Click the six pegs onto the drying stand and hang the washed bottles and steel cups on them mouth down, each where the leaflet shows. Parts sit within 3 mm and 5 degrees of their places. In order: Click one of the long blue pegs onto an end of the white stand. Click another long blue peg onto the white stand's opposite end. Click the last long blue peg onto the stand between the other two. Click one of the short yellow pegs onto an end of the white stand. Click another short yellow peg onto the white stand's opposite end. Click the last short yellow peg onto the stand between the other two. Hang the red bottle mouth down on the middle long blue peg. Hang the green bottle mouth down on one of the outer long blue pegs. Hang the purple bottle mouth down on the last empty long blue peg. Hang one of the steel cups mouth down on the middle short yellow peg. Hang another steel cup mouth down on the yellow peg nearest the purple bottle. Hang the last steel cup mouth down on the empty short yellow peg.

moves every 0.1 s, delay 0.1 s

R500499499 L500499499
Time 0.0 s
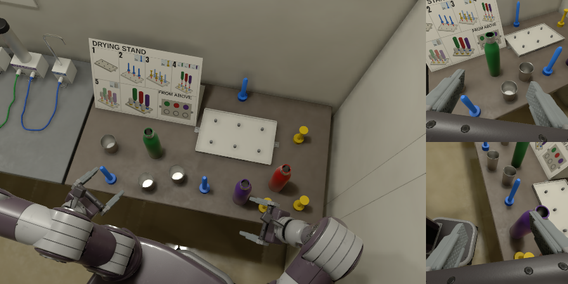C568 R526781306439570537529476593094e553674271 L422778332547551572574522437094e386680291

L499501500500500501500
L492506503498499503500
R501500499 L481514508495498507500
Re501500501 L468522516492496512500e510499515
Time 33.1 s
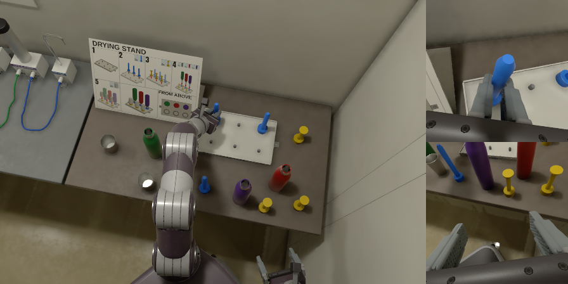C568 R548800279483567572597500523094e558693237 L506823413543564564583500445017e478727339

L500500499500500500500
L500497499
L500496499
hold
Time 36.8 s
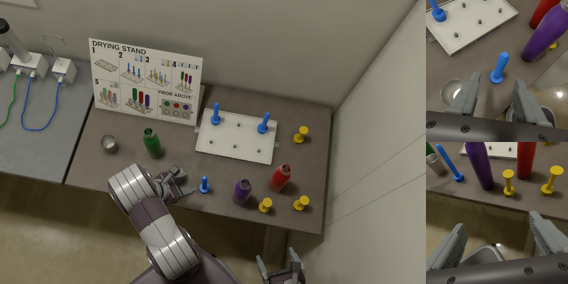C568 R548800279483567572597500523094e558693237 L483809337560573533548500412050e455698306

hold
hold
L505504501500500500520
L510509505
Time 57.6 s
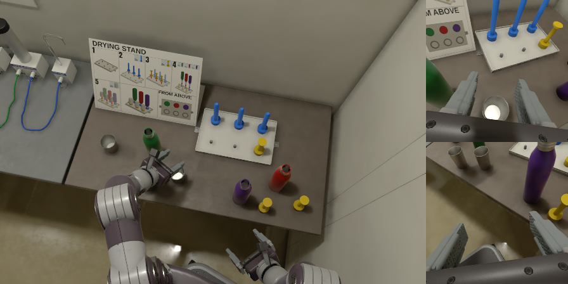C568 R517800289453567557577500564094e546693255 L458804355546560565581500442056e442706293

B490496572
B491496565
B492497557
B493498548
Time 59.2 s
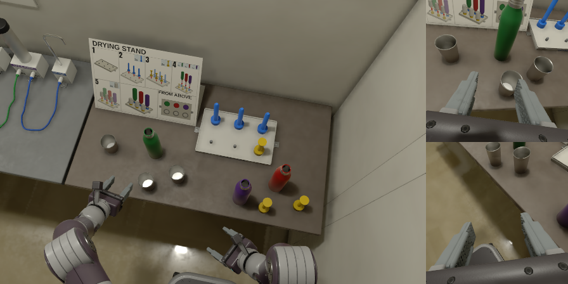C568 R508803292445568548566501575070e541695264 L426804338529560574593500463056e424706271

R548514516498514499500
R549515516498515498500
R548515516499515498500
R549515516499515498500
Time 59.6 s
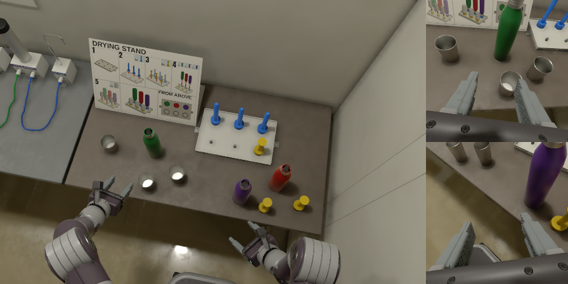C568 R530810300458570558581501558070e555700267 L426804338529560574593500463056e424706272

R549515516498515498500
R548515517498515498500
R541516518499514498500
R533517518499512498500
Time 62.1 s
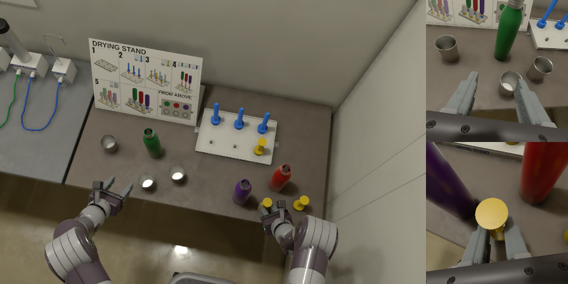C568 R548833325478573564595500532013e560723282 L426804338529560574593500463056e424706271

hold
R500492500
R500480501
R499466504500498500500
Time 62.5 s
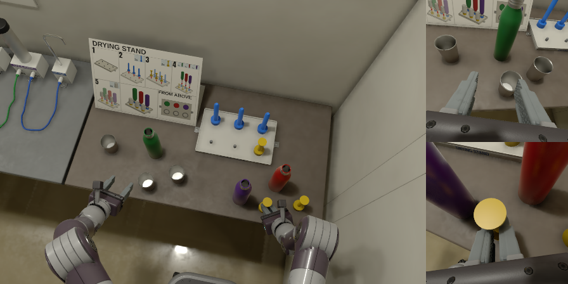C568 R548830325478573564595500532013e560719280 L426804338529560574593500463056e424706271

R497456509500496500500
R496451514500495500500
R495451519500494500500
R492456525500494500500
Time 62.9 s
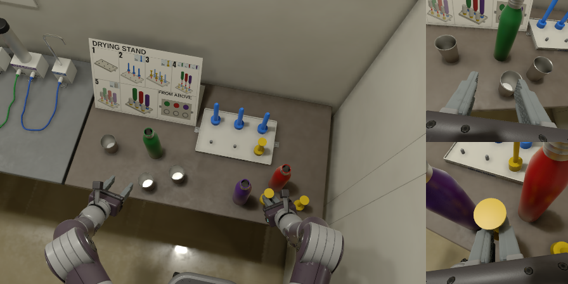C568 R546808332474573563592499539013e556703273 L426804338529560574593500463056e424706271

R487463532500494501500
R481471537500494501500
R476479540501494500500
R473485542501495500500
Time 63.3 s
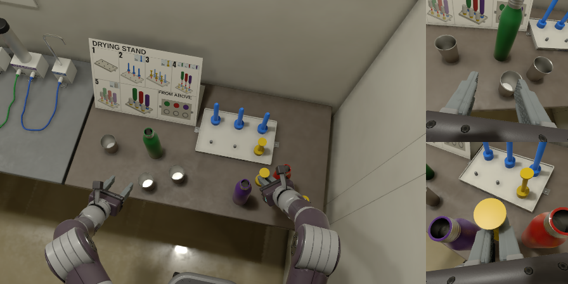C568 R539798346469573560589500546013e550698274 L426804338529560574593500463056e424706271

R472489542500495500500
R472493541500495500500
R471496542501494501500
R470498541501494501500
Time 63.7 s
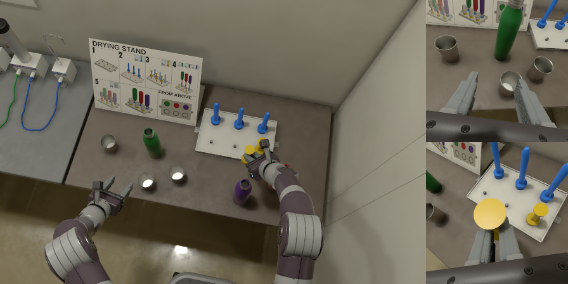C568 R525795366463574557584500554013e544704283 L426804338529560574593500463056e424706271

R469501541501495500500
R468506539501495500500
R468511537501495501500
R469520531500495501500
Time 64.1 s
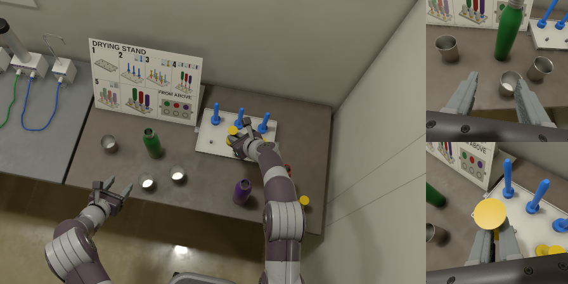C568 R511798383459573554580500560013e538717292 L426804338529560574593500463056e424706271

R471531522500495501500
R475538513501495501500
R480540506501495501500
R486536502501495500500
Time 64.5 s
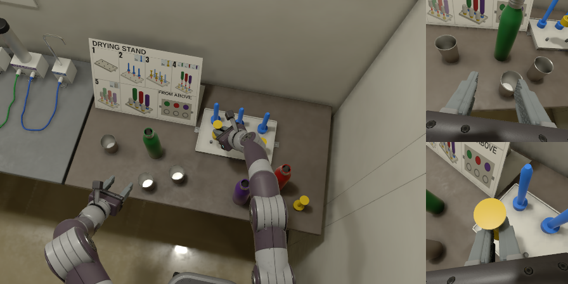C568 R501814389455573551575500566013e534736299 L426804338529560574593500463056e424706271

R492530500
R496520499500498501500
R499509498
hold
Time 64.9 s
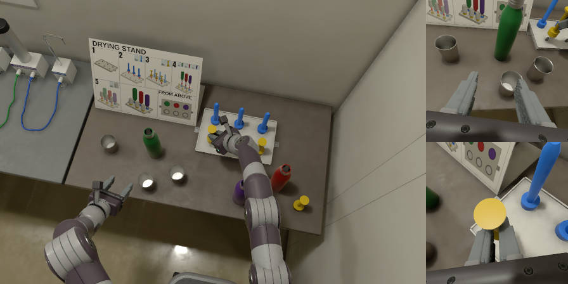C568 R499821389454573550573500568013e533746300 L426804338529560574593500463056e424706271

hold
hold
hold
R500505499
R500510499
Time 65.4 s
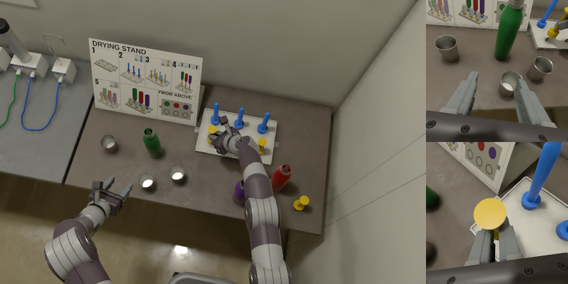C568 R499822389454573550573500568013e533746300 L426804338529560574593500463056e424706271

R499512499500500499500
R499511500
R499510499500500500500
R500509498
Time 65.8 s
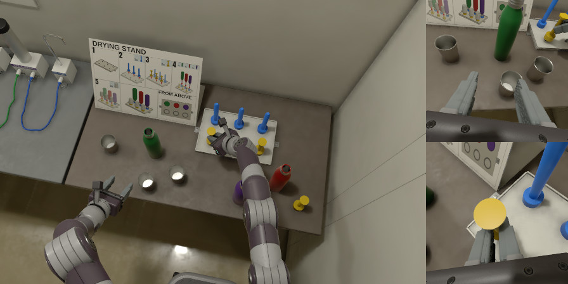C568 R499827390454574550573500568013e532752300 L426804338529560574593500463056e424706271

R501510498
R501513498
R501515498
R501518498
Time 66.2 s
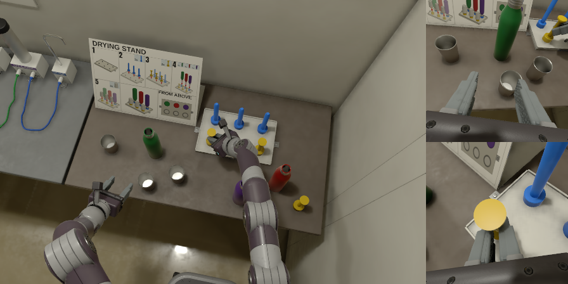C568 R499829390453572551573500568013e533755300 L426804338529560574593500463056e424706272

hold
R501514498
hold
hold
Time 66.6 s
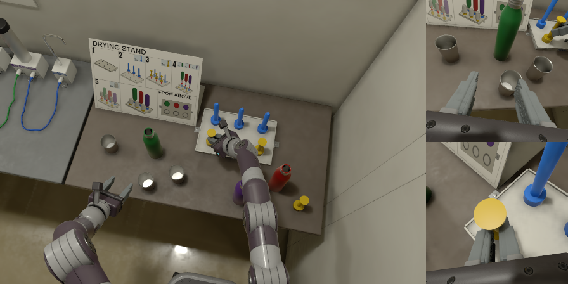C568 R499829390453572550573500568013e533756300 L426804338529560574593500463056e424706272

R501510498
R500506498
R500501499
R501497499500500500500
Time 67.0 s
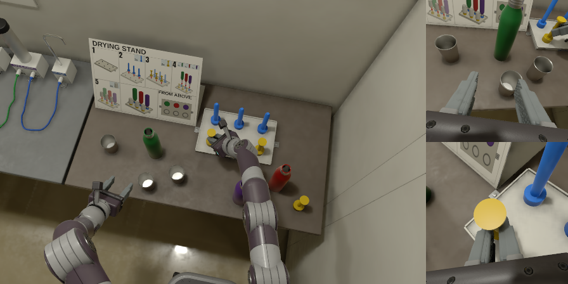C568 R499829390454573550573500568013e532755300 L426804338529560574593500463056e424706272

R501496499
hold
hold
R501496499501500500540 L514495495500502500514
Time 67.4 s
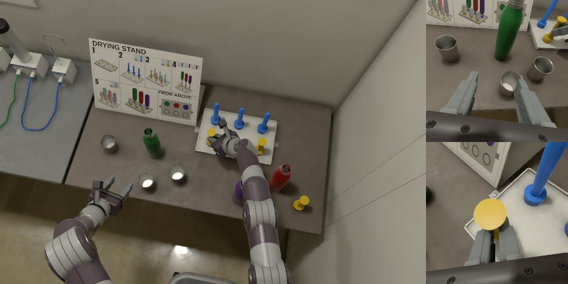C568 R499829390453573550573500568013e532754300 L426804338529560574593500463059e424706271

R501496499501500500540 L529492491501505500500
R501496499501500500540 L543488488501508499500
R501500497500500500513 L551487486501509499500
Re500501501 L556487485501510499500e520484502
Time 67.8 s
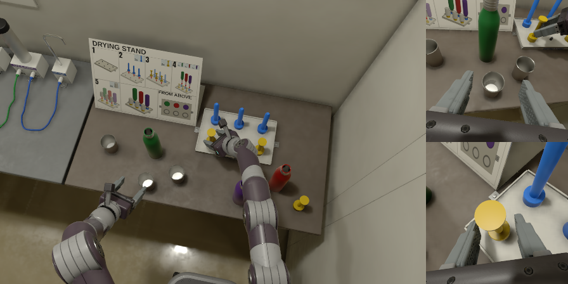C568 R499828390453573550573500568056e532753300 L442800334536560572589500455070e432701268

R502498497 L557487485501511499500
R507491491 L557489485501511498500
R514480484 L557489485501510498500
R520469477501503501500 L557489483501510498500
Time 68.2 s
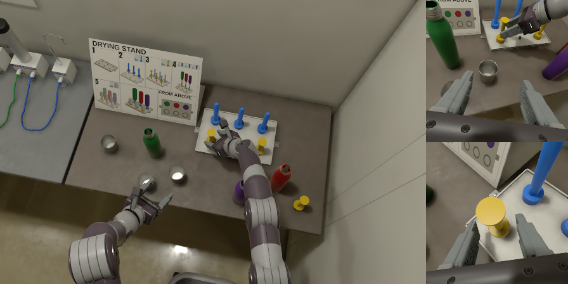C568 R503823386454573551574500568056e534745300 L468795328548558566581500441070e441696266

R524461473502506501500 L557490483501511499500
R525456473502508501500 L558493484501511499500
R523453474502509502500 L558495485501511498500
R522452476502509502500 L558497485501511498500
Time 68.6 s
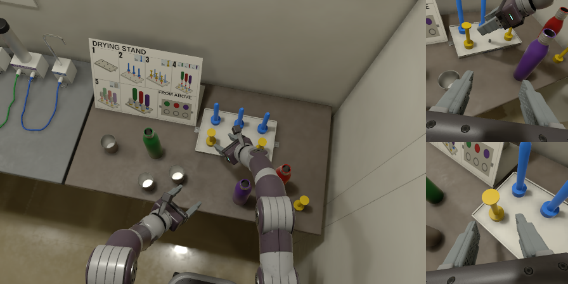C568 R513805375459569559581499558056e538719293 L492793321558557559571500430070e451695262

R521452476503509502500 L557499486501511498500
R522453476503509502500e504474484 L557503486501510498500e532501521
R523453476502509502500 L557508486501510499500
R525454476502509501500 L557512489501511499500
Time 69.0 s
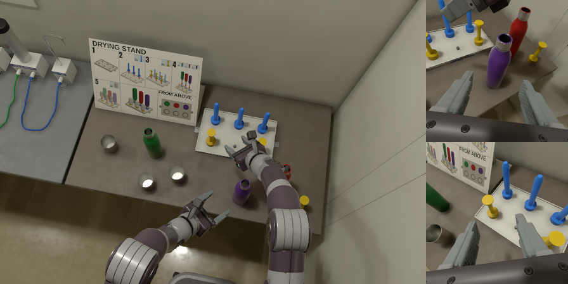C568 R522785366465566567588499547056e541701280 L515795316566555551561500421070e463697267

R525453475503510501500e504477479 L556513490501511498500e529519507
R525454475503510502500e505466463 L554515491501510498500
R524454475502509502500e504469461 L554516494501510499500
R523458477501507501500e504475462 L554519499501510499500
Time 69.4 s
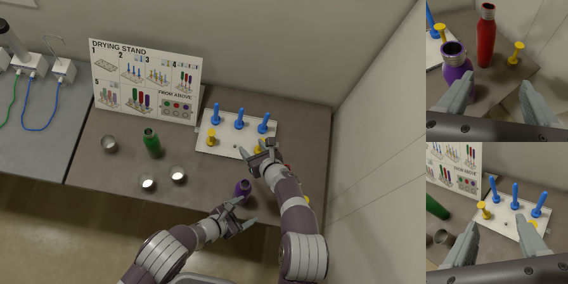C568 R533766355473562574594500535056e544686264 L538802314573554541549500413070e475705271

R520463480501504500500e503480466 L552520503501510499500
R516470484500502500500 L550522508
R512477488 L547524512
R506488492 L542524513500501499500
